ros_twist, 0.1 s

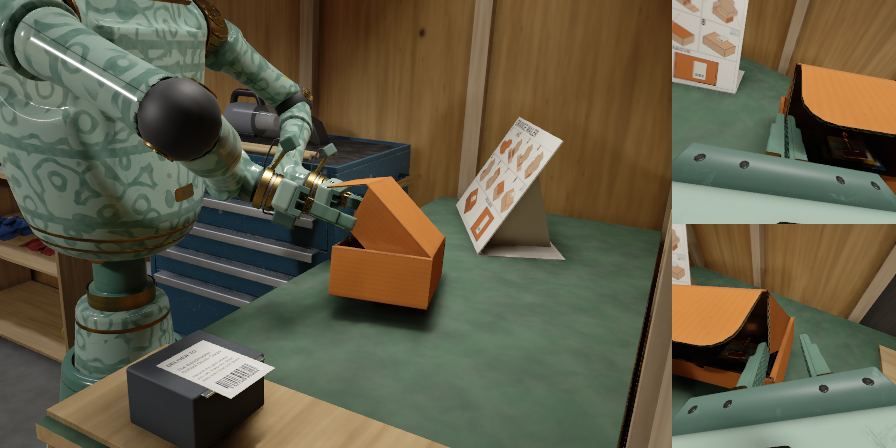R 452 -14 169, 91 21 -35, 33 -89 32, 44. L 445 240 124, 97 3 -23, 5 -100 8, 2. Base. Camera 701 -908 450, -27 92 -29, 96 29 3

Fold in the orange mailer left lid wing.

right_twist: {linear: {x: -0.001, y: -0.003, z: -0.001}, angular: {x: 0.00, y: 0.00, z: 0.00}}
right_gripper: {position: 0.039}
left_twist: {linear: {x: 0.000, y: 0.000, z: 0.000}, angular: {x: 0.00, y: 0.00, z: 0.00}}
left_gripper: {position: 0.000}
cmd_vel: {linear: {x: 0.000, y: 0.000}, angular: {z: 0.00}}
